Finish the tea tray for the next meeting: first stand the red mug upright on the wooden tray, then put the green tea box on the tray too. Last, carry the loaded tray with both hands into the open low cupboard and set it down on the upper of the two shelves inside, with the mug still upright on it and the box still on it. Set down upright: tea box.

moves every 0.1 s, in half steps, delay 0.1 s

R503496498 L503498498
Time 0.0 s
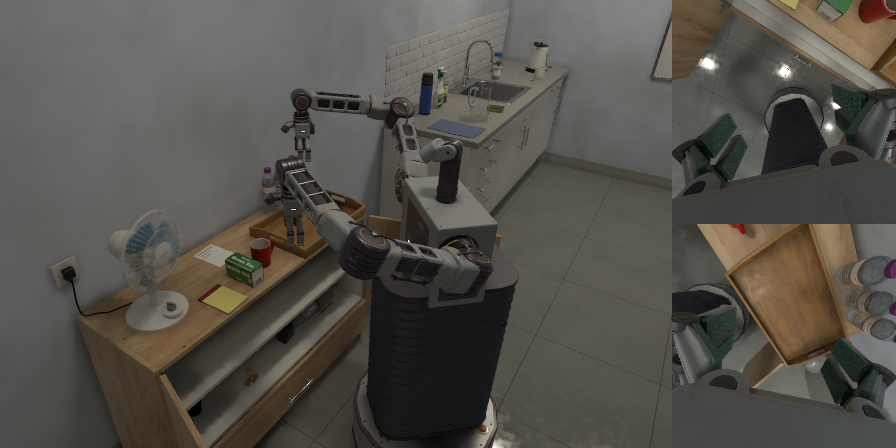C530 R462689711499600499483500598112e562649726 L464702581500600500482500598112e517661496

R503492498 L503492498
R503482498e494484499 L503482498e498486504
R503466498e494468499 L502468499e498470504
R504452499e494456499 L502454499e496460505
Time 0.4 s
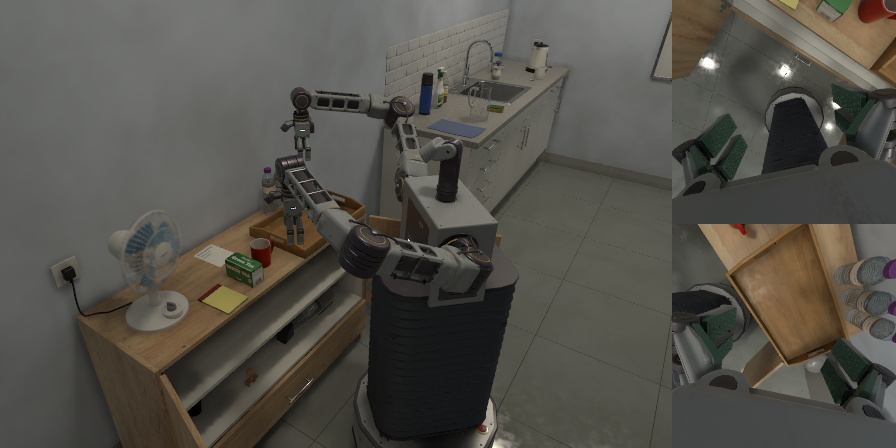C530 R462687711500600499483501598112e562648726 L464700581500600500482500598112e517660496

R504444499e493454497 L503446498e497458507
R503446498e493456497 L503446498e499458506
R503454498e492458499 L503454498e498460504
R503456498e493458500 L503456498e498460504
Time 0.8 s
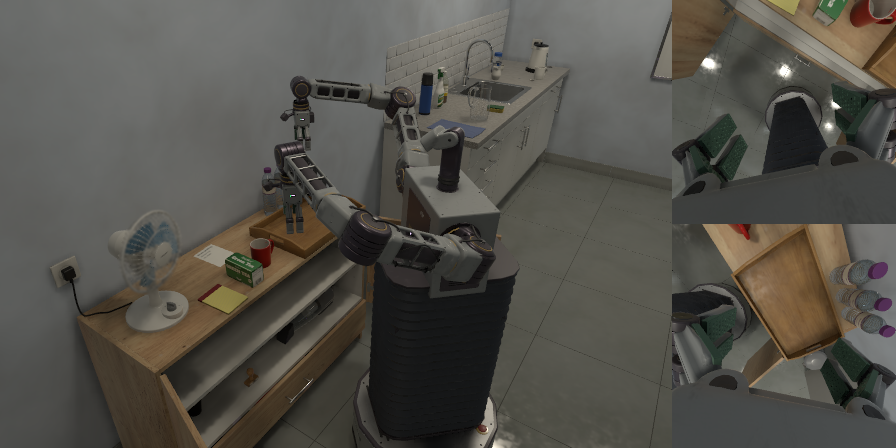C530 R462676711499600499483500598112e562639725 L464689581500600500482500598112e517651497

R502456499e494458499 L503456498e498460504
R503458498e494458499 L503458498e498460504
R503456498e494458499 L503458498e496462505
R503454498e494458499 L503456498e496460505
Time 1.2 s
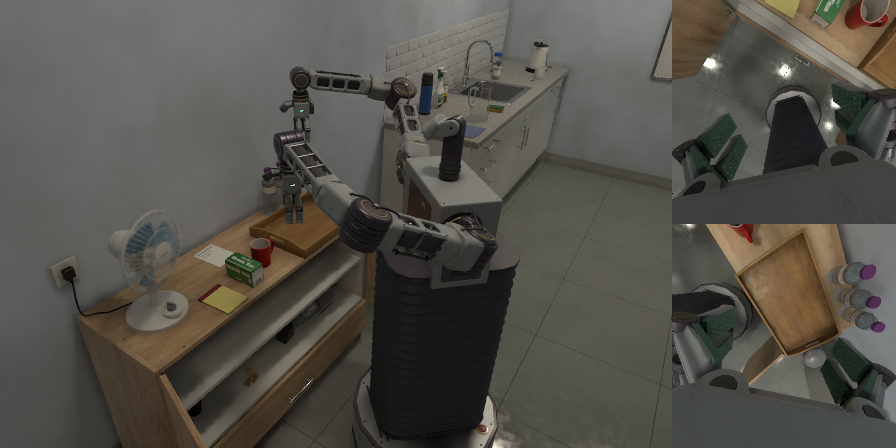C530 R462667711499600499483501598112e562630725 L464681581500600500482500598112e517642497

R503456498e493458500 L503456498e496460505
R503464498e494460502 L503464498e497462502
R503478498e494472502 L502478499e497474502
hold
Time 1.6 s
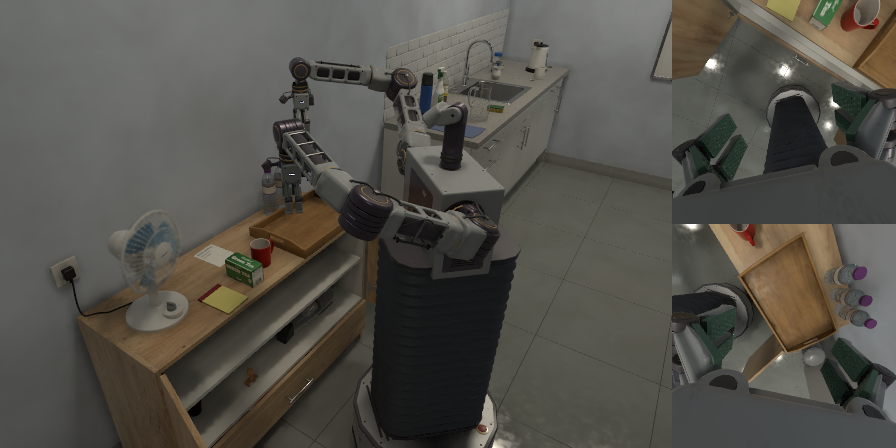C530 R462659711499600499483501598112e562621726 L464673580500600500482500598112e517633496

hold
hold
hold
hold
hold
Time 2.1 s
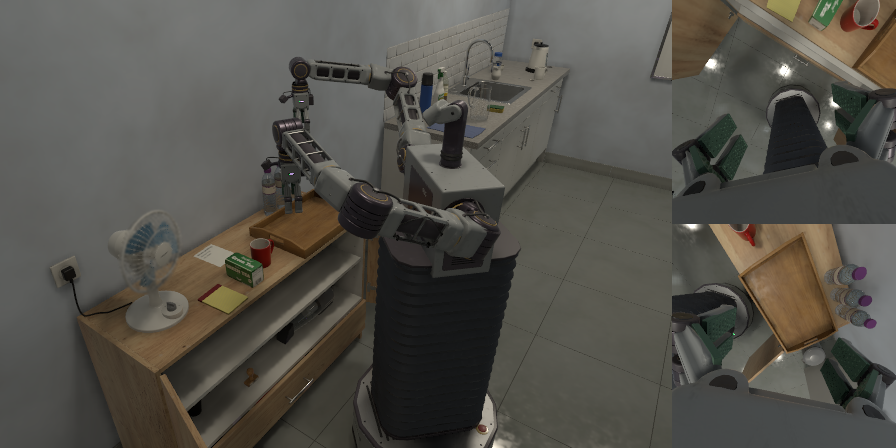C530 R462659711499600499483501598112e562620726 L464673581500600500482500598112e517632496

L504498499
L505500504504496499500
L506504508506494498500
L505506511509492496500
L507508517511490495500e495506503
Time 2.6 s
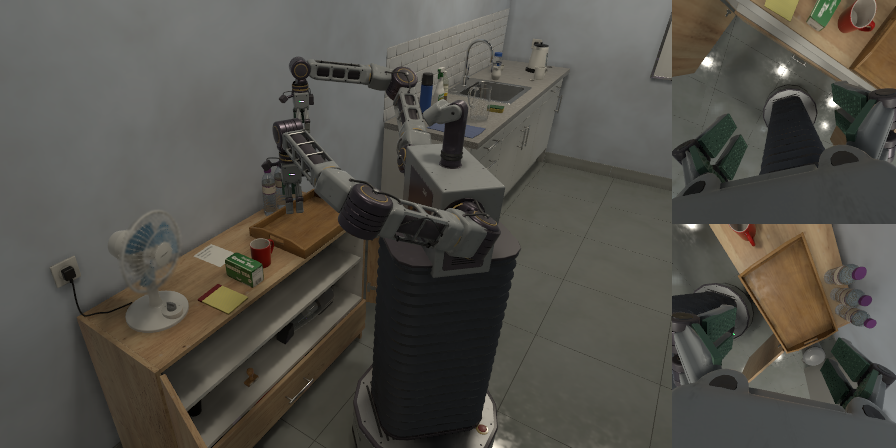C530 R462659711499600499483501598112e562620726 L464673582501600502480498598112e517632496

L507510520514488492500e497506502
R504496499 L509510523516484491500e496508501
L510514527517480490500e494514499
L510512532521478488500e493516500
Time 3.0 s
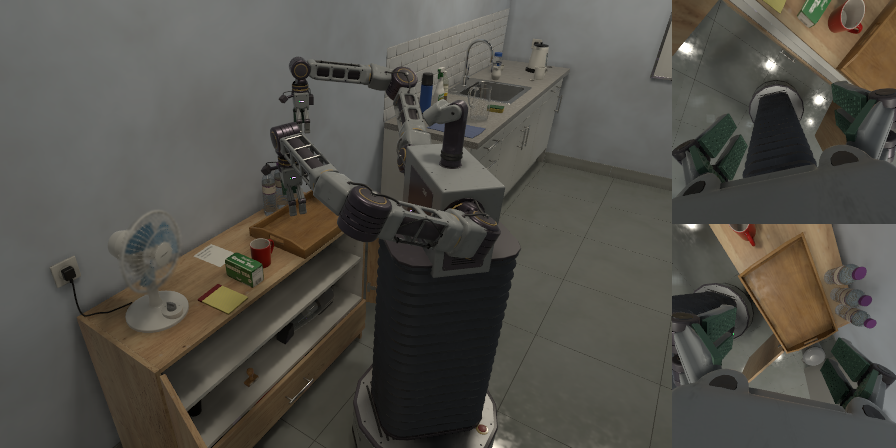C530 R462659711499600499483501598112e562620726 L465676586506599512470491595112e516634496

L510514535521476485500e495520496
L509512537524474483500e493520497
L512510541525470480500e493520497
L511510544525466477500e494522495
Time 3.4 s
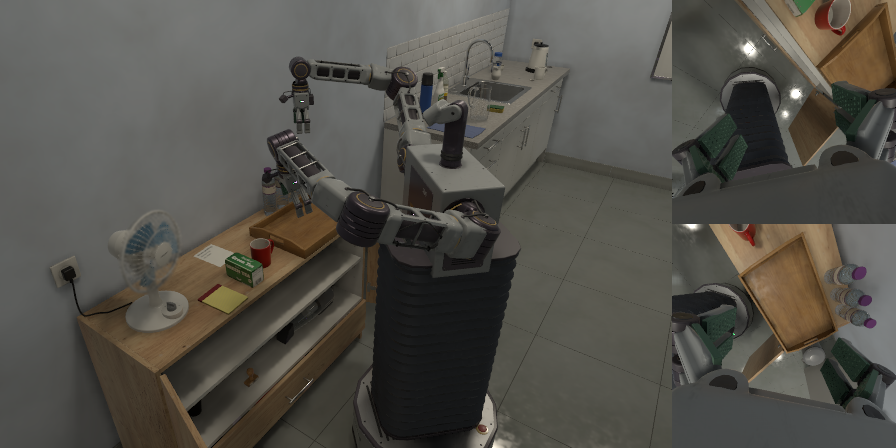C530 R462659711499600499483501598112e562620726 L467680594513595528452481586112e516637495

L510506545526464474500e494524495
L505502545528462470500e494524495
L502502545530458466500e492528496
L498498546531456464500e494530492
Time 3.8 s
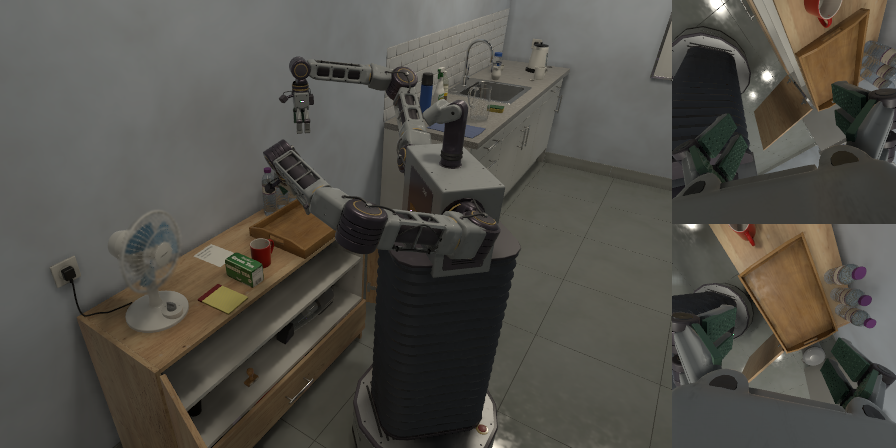C530 R462659711499600499483501598112e562620726 L468682604520585549428479566112e515641493

L494494543530454459500e494528495
L487490541529452455500e494530495
L481490538529450450500e494534495
L474490533528448446500e494536495
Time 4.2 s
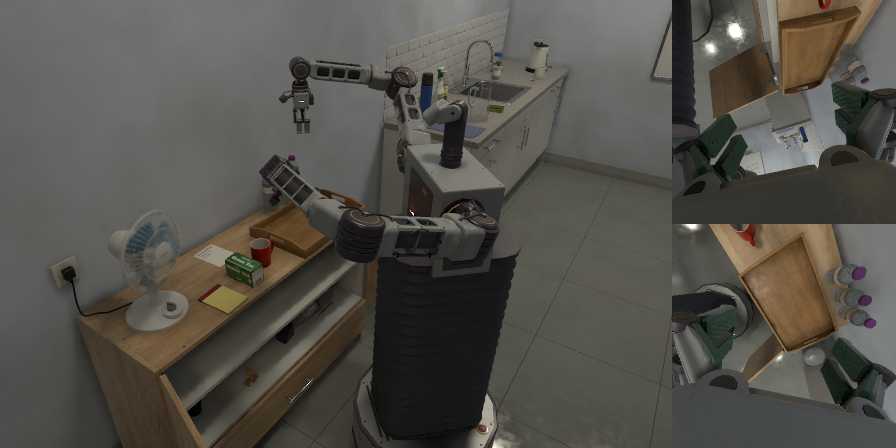C530 R462659711499600499483501598112e562620726 L466681614522566572406494534112e514646491

L468490528528446443500e495532493
L461492521528446439500
L453496514528446436500
L446502507527446434500
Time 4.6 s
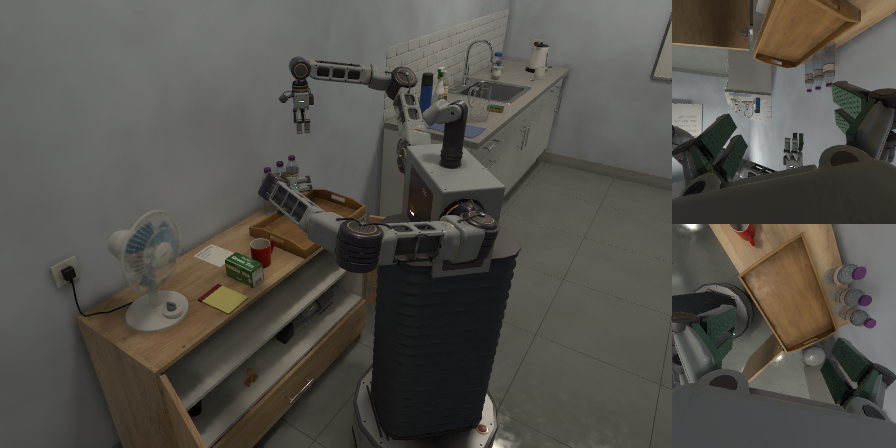C530 R462659711499600499483501598112e562620726 L459680621513542590405532498112e513653489

R503496498 L440508498527446432500e498534494
L436514489529446430500e500532493
L432526480528446429500
L432536473528446426500
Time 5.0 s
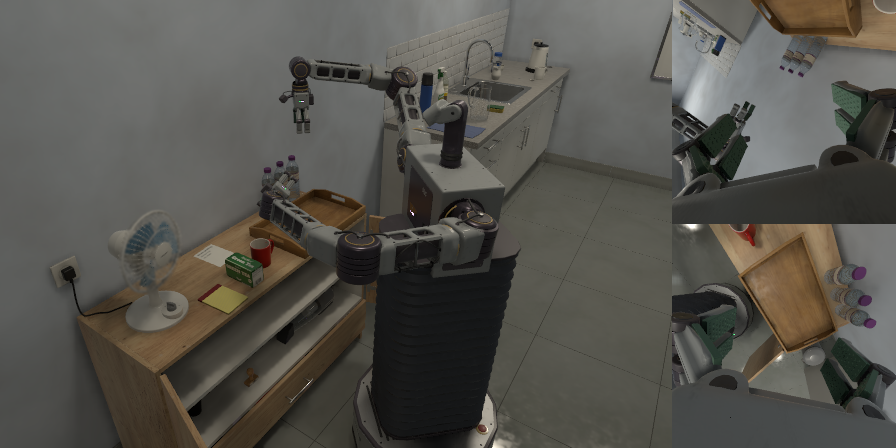C530 R462659711499600499483501598112e562620726 L446682622492523597439576477112e514659487

L431546465528446426500
L434558459528446426500
L438568451527446427500
L443578444527446427500
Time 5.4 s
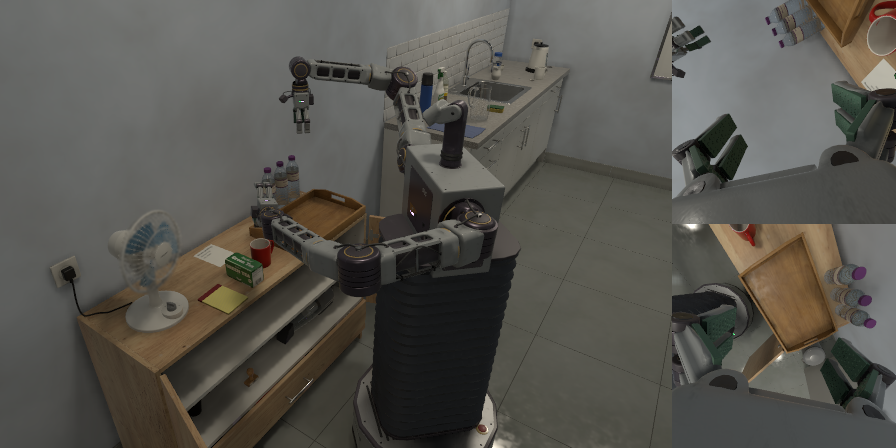C530 R462659711499600499483501598112e562620726 L431693615464516592498598482112e514667485

L452586439526446430500
L462596436525446431500
L473602434524446434500
L481602432524446437500e505528497
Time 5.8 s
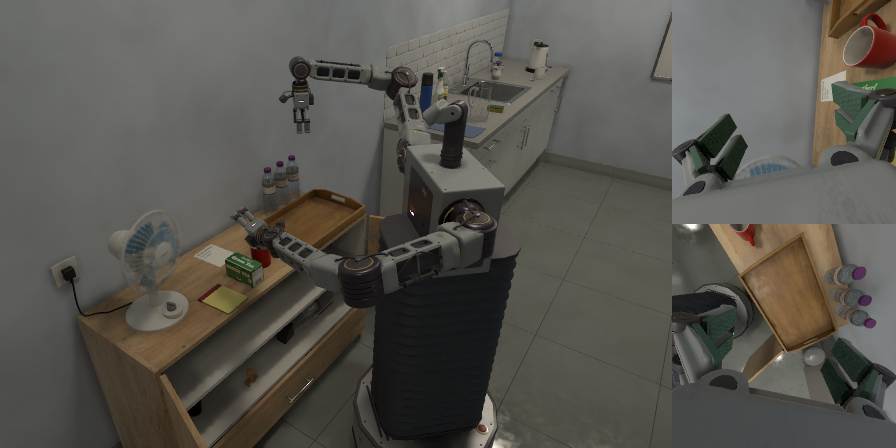C530 R462659711499600499483501598112e562620726 L420711603441525577551585511112e516673483

L493602431520448439500
L500596431519450444500
L508586428516452450500
L511572426512454455500e505512494
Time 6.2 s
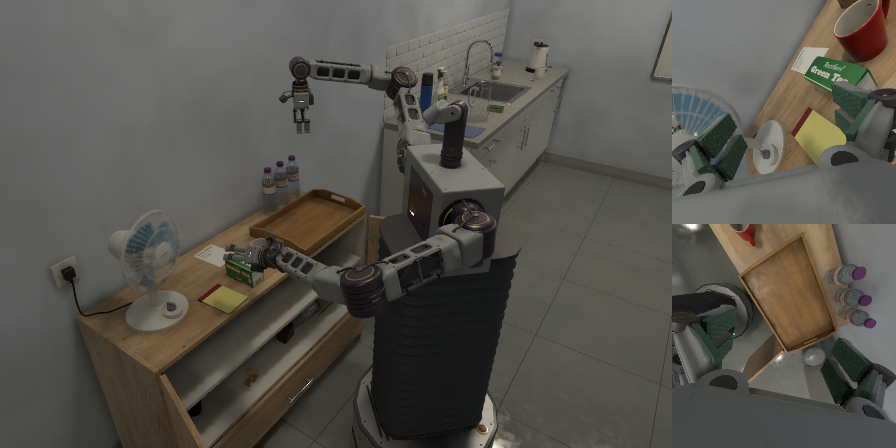C530 R462659711499600499483501598112e562620726 L417734589431544558572552547112e518679480

L515560428509456461500e507502490
L521554433506458464500e505508494
L524548437506462467500e507510493
L527544442505466469500e507508493
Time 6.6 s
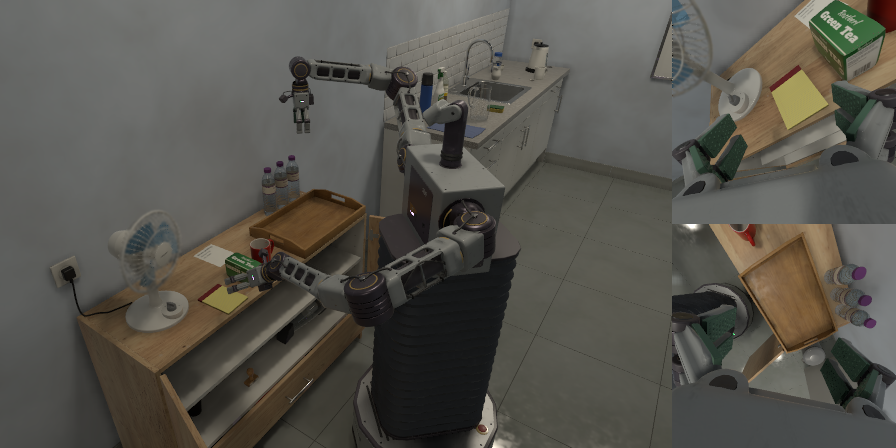C530 R462659711499600499483501598112e562620726 L420748574431561538563526573112e520682477

L529540445505468472500e505506494
L531536451505470472500
L533534457504472475500
L532528462502476479500
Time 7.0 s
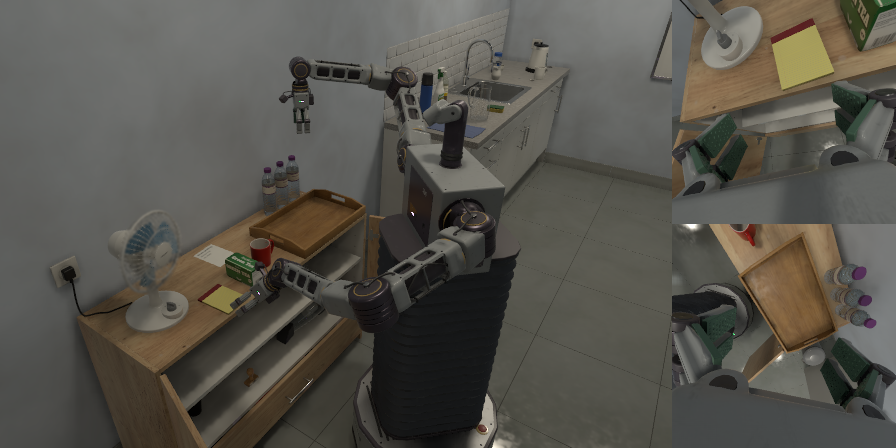C530 R462659711499600499483501598112e562620726 L424757563437573526549512586112e523684474

L530524466501480480500
L525518470500482483500
L524516475501484484500
L521512481501488487500
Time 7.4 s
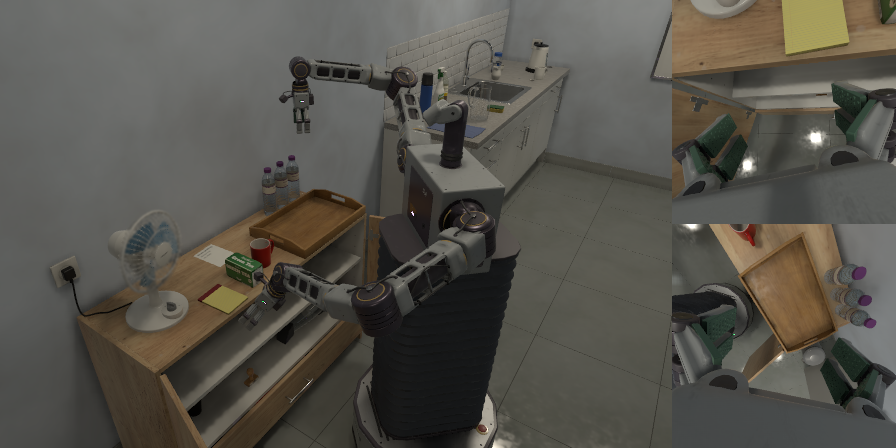C530 R462659711499600499483501598112e562620726 L431764555446583517534503594112e525685472

L517510486500490490500
L514506488
L509502491500496497500
hold
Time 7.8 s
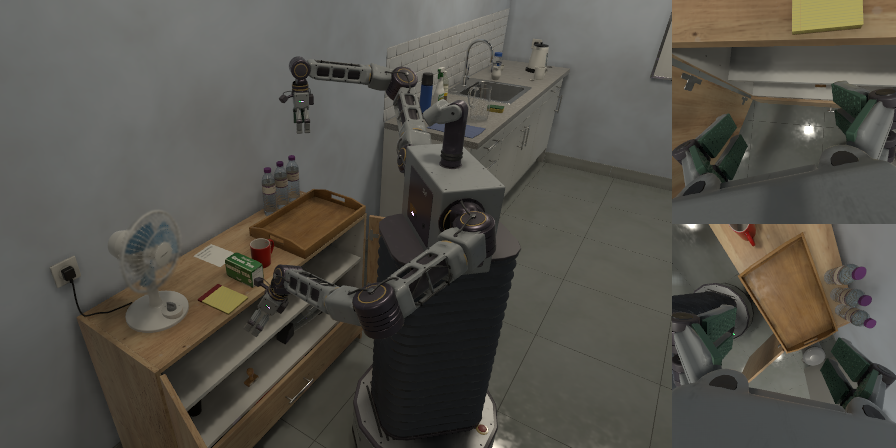C530 R462659711499600499483501598112e562620726 L434766552451586513526500596112e525685471

hold
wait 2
L503496498
L503494498
L503494498
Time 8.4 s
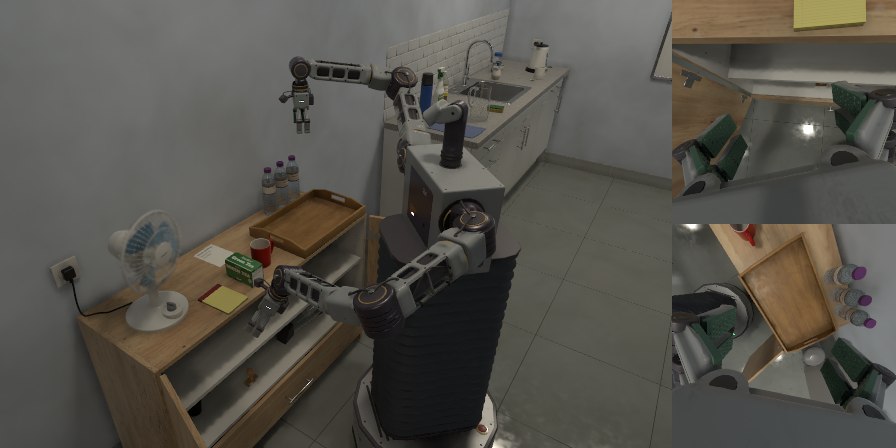C530 R462659711499600499483501598112e562620726 L435767551452587513526500597112e526685471

hold
hold
R506512488501498502500
R509530479501496502500
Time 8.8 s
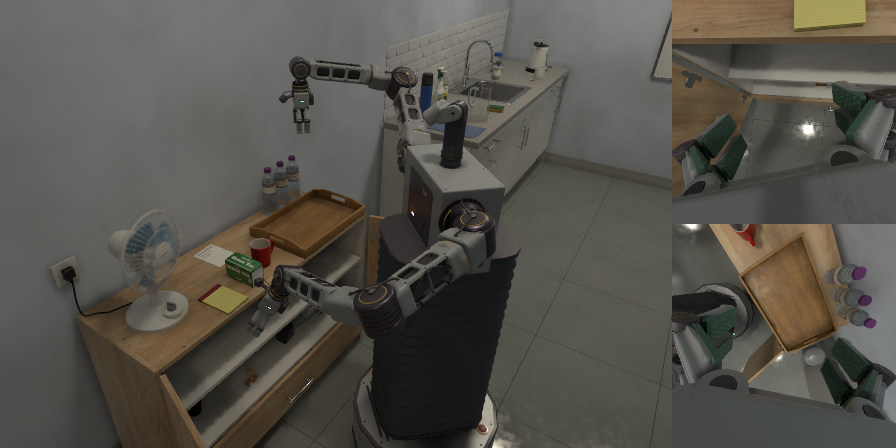C530 R462659711499600499482500598112e562620726 L435766551452587513526500597112e526685471

R515554465498494501500
R519572454500492503500e505524514
R520584449500490503500e506522513
R521588446500490503500e501522512
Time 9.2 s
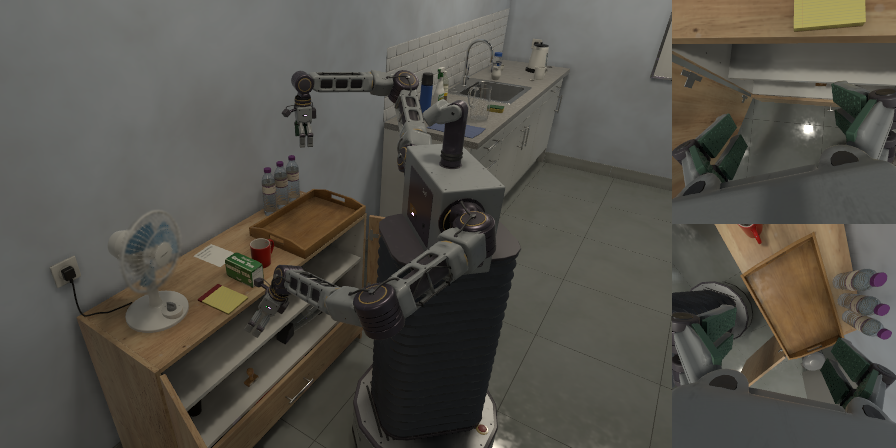C530 R465673703498600500477500597112e564624729 L435766551452587513526500597112e526685471

R521588443500490503500e496522512
R521588443498490504500e493520510
R519586444498488504500e489518508
R521588446500488503500e481520508
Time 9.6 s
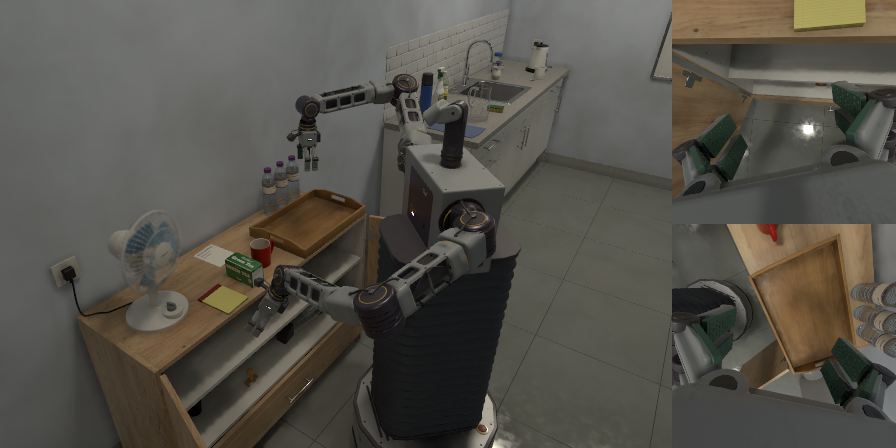C530 R468690693496600499471500596112e565628731 L435766551452587513526500597112e526685471

R521588446498490501500e477522509
R519586444497490502500e471524508
R517586444498490504500
R509584444499490506500
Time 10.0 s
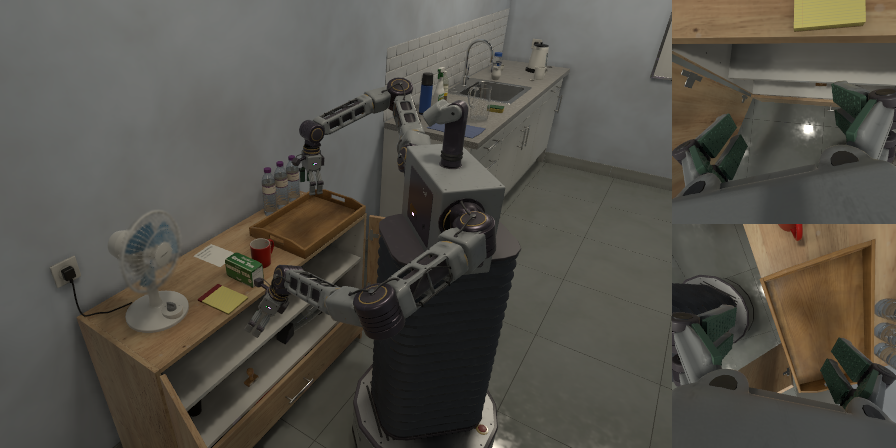C530 R472712680495600498462500593112e561632732 L435766551452587513526500597112e526685471

R496578446497490507500
R484568450496492508500
R482552461497494507500
R485530476498496504500
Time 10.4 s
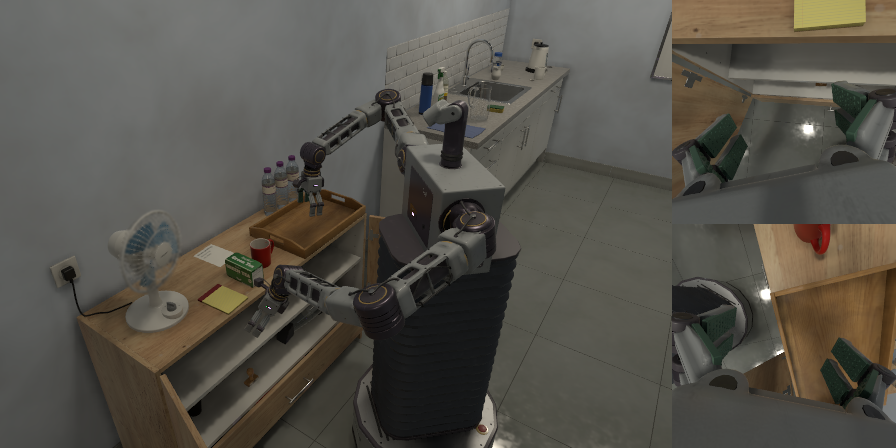C530 R470729669491599495457500590112e551643735 L435766551452587513526500597112e526685471

R488512486498498504500e485544506
R491506487498498504500e484540502
R491508487498498504500e489552505
R490510493498500504500
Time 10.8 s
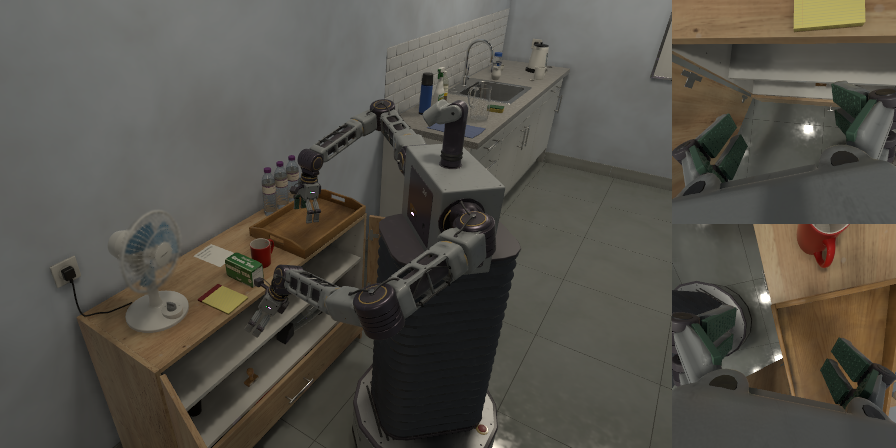C530 R467733665489599494455500589112e546654736 L435766551452587513526500597112e526685471

R491508494
R491508491500500503500e480490492
R492508489500498503500e479470491
R492508489498498504500e479460488
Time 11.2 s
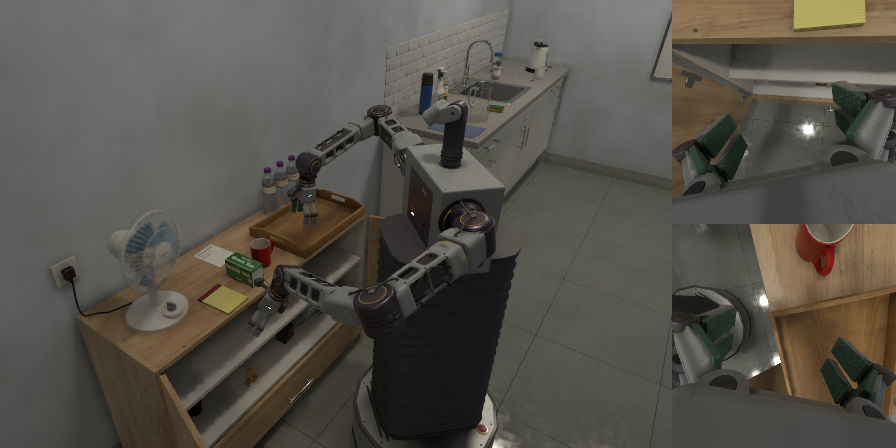C530 R464736664487599493455500589112e544659736 L435766551452587513526500597112e526685471

R486510488e470452482
R468514483497500507500e455442471
R452518478496498508500
R442520473494498509500
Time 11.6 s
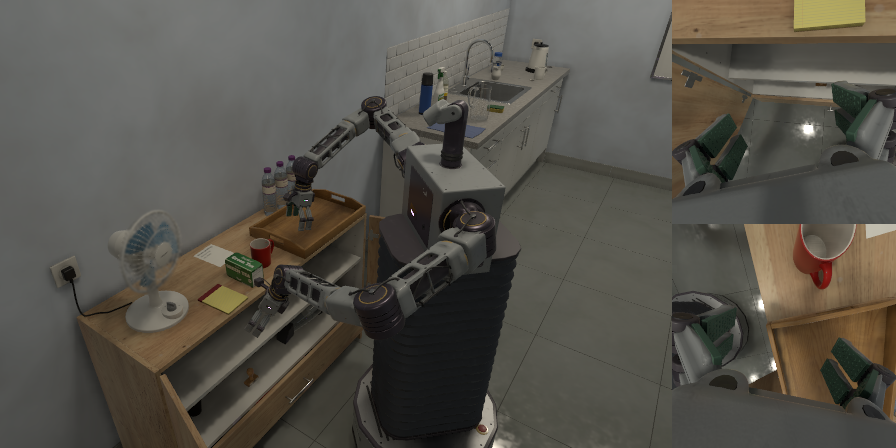C530 R458740661484598492454500589112e537650732 L435766551452587513526500597112e526685471

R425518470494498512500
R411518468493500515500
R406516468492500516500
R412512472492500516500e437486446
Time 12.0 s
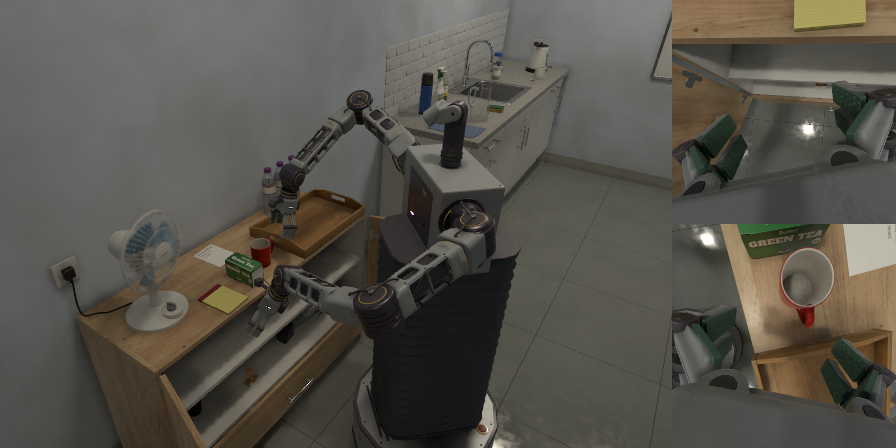C530 R441745655477596488454500589112e523641722 L435766551452587513526500597112e526685471

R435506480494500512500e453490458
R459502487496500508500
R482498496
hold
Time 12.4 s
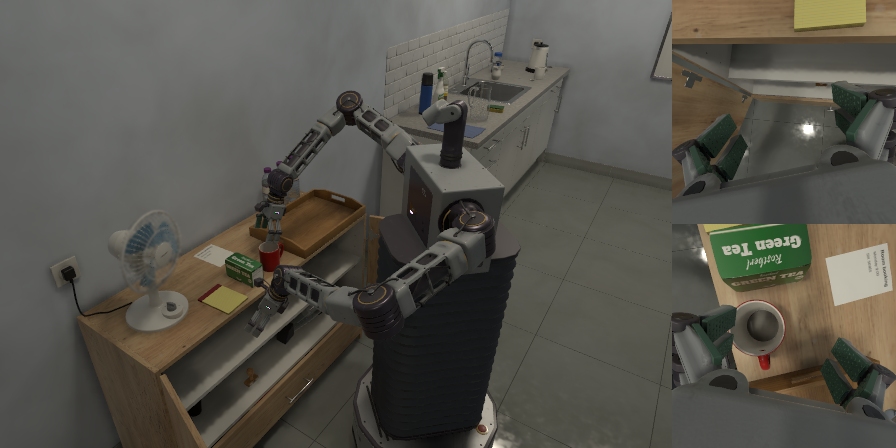C530 R428747651471594484453501589112e513639714 L435766551452587513526500597112e526685471

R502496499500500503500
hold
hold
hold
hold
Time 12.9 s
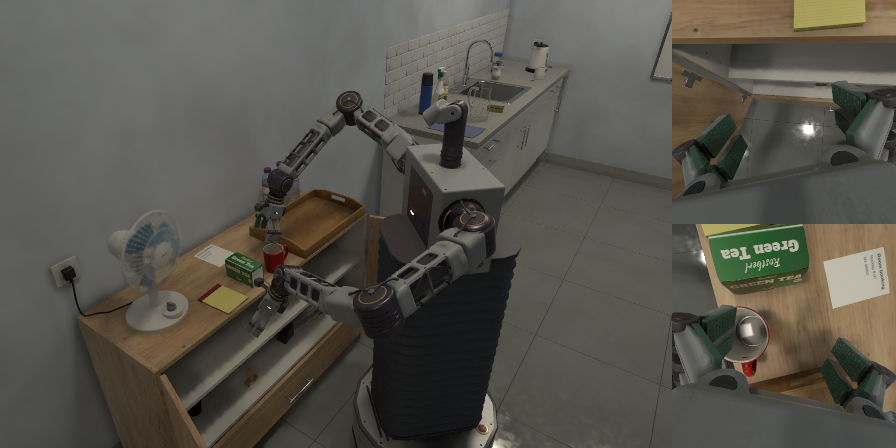C530 R428747651470594484453500588112e513640714 L435766551452587513526500597112e526685471

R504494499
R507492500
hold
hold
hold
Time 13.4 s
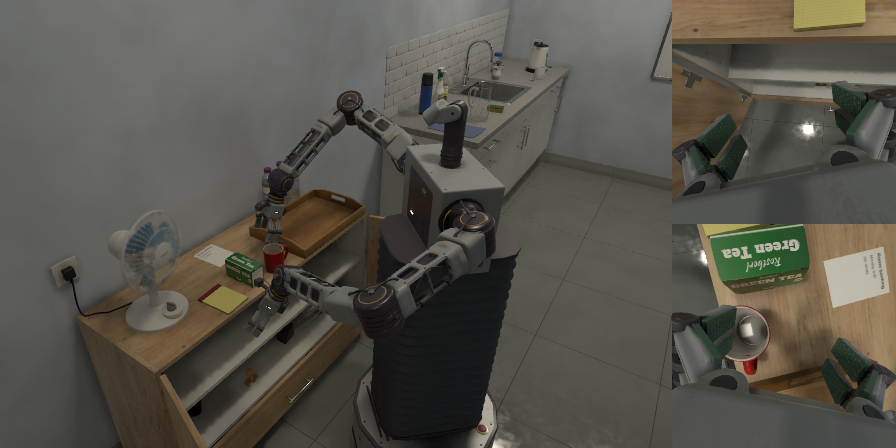C530 R428747651470594484453500589112e514639714 L435766551452587513526500597112e526685471

R516496491500500503496
R534496483
R559494473497500507500
R573500465496500508496
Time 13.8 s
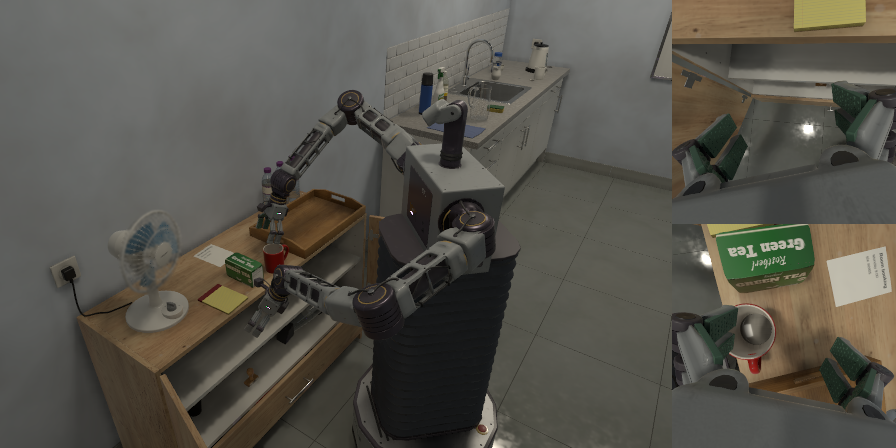C530 R431747649469594483453500588108e515639715 L435766551452587513526500597112e526685471

R557520467496500508500
R526542471
R498558477
R484558482
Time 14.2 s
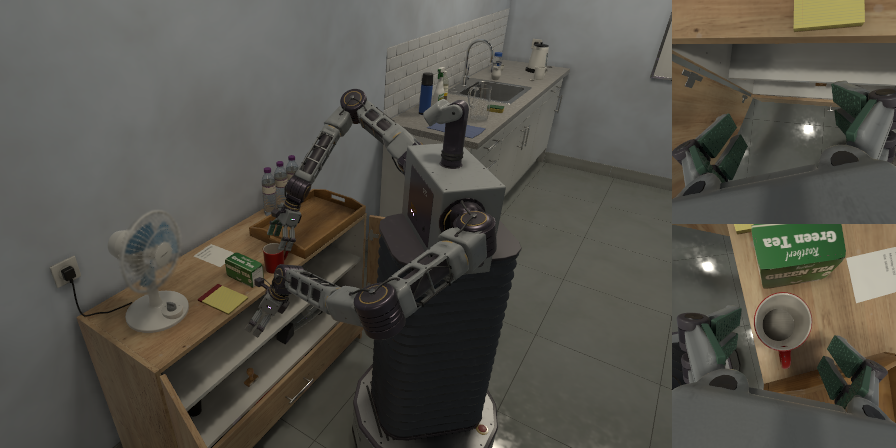C530 R442751643464591481453500589104e516639716 L435766551452587513526500597112e526685471

R484544487
R490528493500500503500 L504496499
R495510496
hold
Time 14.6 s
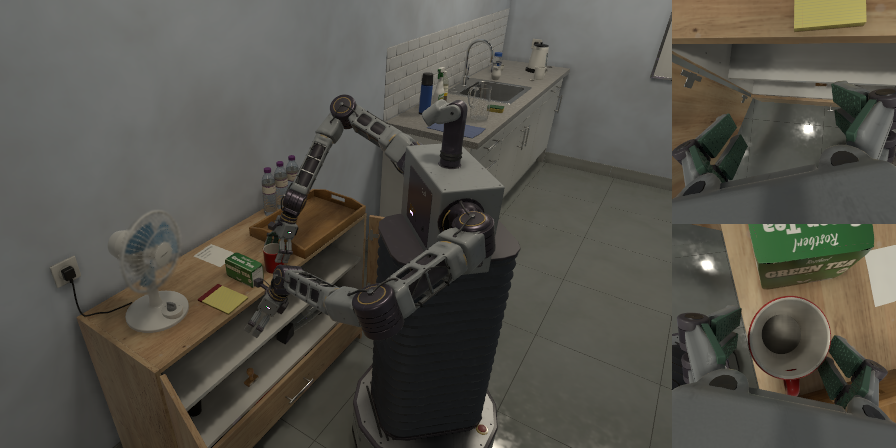C530 R438762640464592481454500589104e508642710 L435766551452587513526500597112e526685471

hold
R503498500500500500460
R502498499500500500460
R503498498500500500460
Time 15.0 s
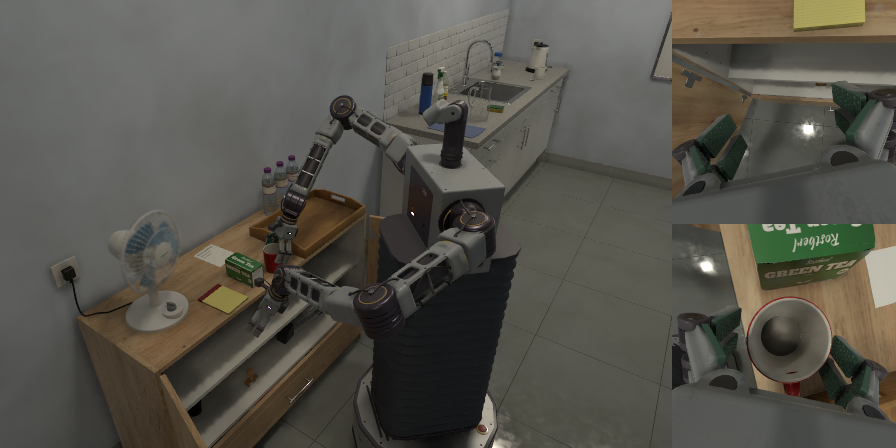C530 R438762640464591481453500588104e507643710 L435766551452587513526500597112e526685471

R503496498500500500460
R504496499500500500460
R503496500500500500490
R503496500500500500490
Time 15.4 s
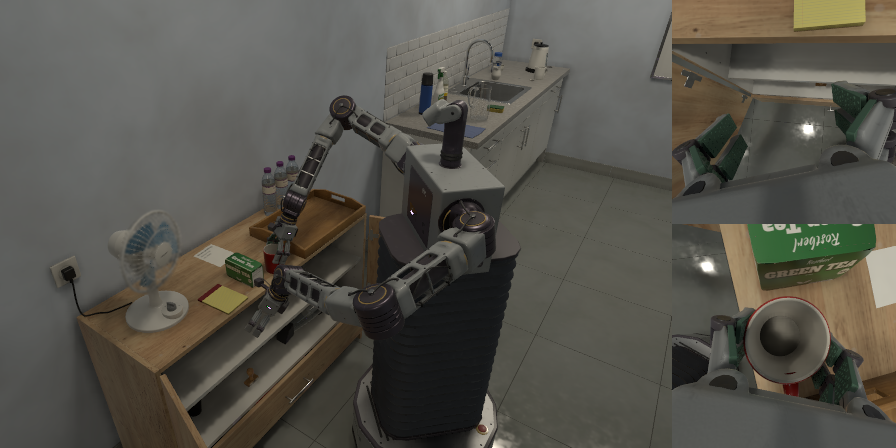C530 R438762640464591481453500588077e507643710 L435766551452587513526500597112e526685471

R503496500500500500490
hold
hold
R503496498
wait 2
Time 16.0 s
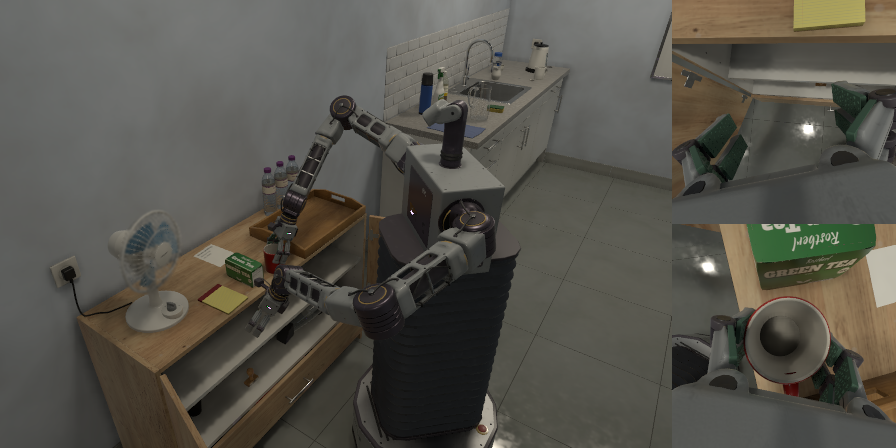C530 R438763640464591481454501589077e508643710 L435766551452587513526500597112e526685471

hold
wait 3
R503478498
R504456499
R504424502
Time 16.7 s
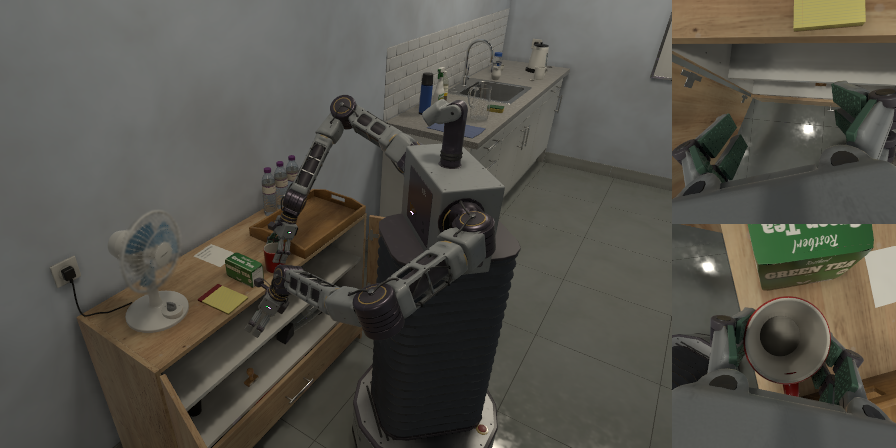C530 R438760640464591480453501588077e508642710 L435766551452587513526500597112e526685471

R507406507501502502500
R519412531503510500500
R531432554502520499500
R537462567500526500500
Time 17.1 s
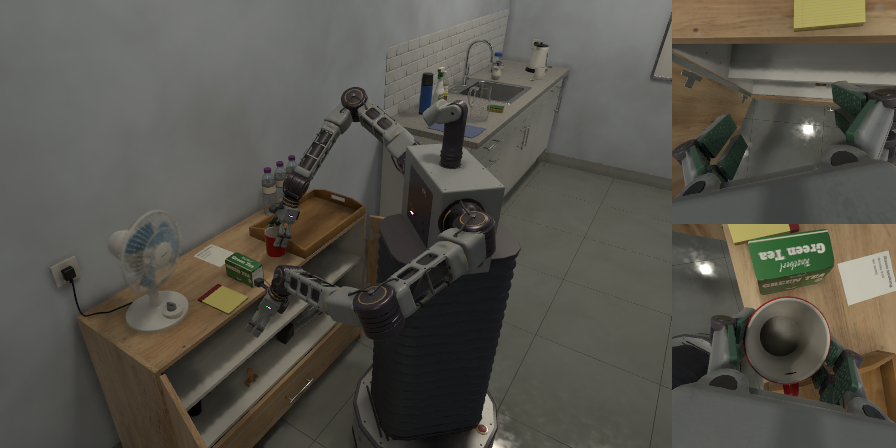C530 R441743644463591483458500591077e518637717 L435766551452587513526500597112e526685471

R539486573500528500500
R539498568500528500500
R528498549500520500500e547546535
R520496535502514499500
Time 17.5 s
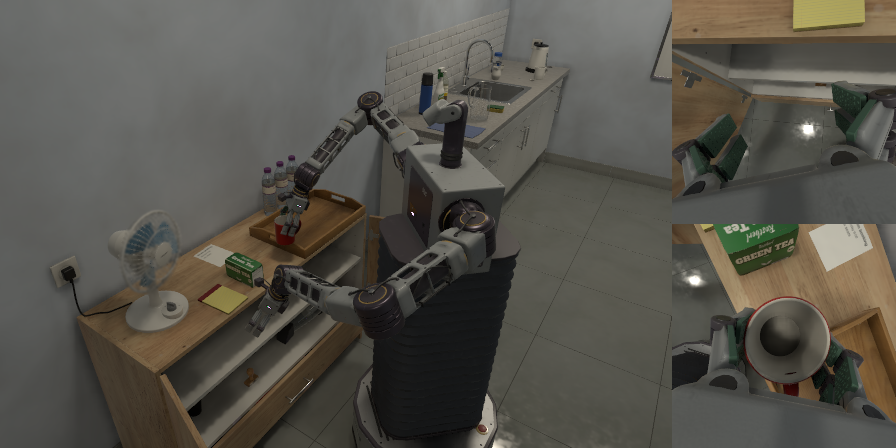C530 R449741659460591490476501597077e534644730 L435766551452587513526500597112e526685471

R518496529502512499500
R518494529501512502500e526514513
R521496529501512502500e522494507
R519496531500512500500e514472500
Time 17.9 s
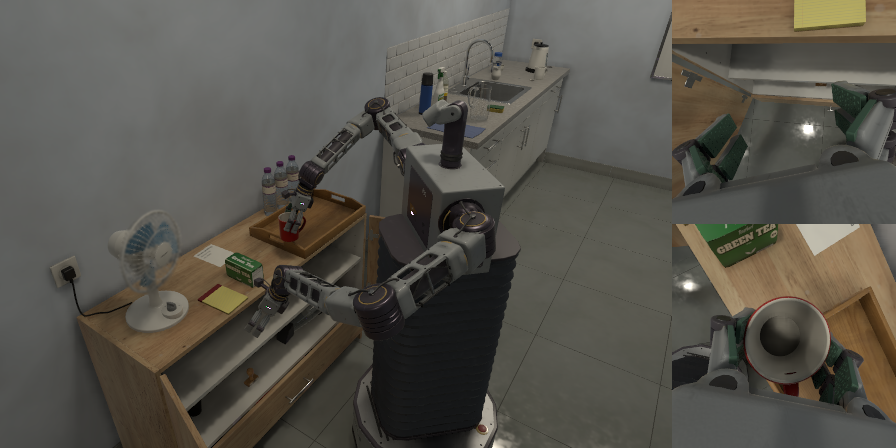C530 R452741665459591493484500599077e542651734 L435766551452587513526500597112e526685471

R525496541502516499500e513444491
R531496554502520499500e520430486
R536496561500524500500e526436484
R541496572500528500500
